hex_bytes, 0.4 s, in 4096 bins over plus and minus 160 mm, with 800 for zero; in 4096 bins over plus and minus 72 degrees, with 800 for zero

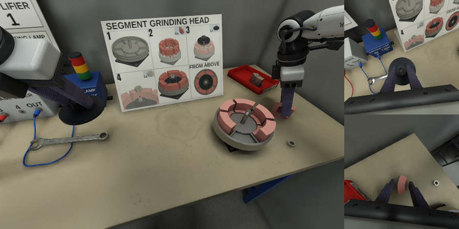R 405 342 369, 33 93 -17, -45 -1 -89, 52. L -221 217 252, 2 89 46, 100 0 -5, 34. Base. Head -3 46. Camera 1226, 0 72 70, 100 0 0

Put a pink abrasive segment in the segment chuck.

7FE7FE7FD801806801FFF800800800800800800FFF800800800800800
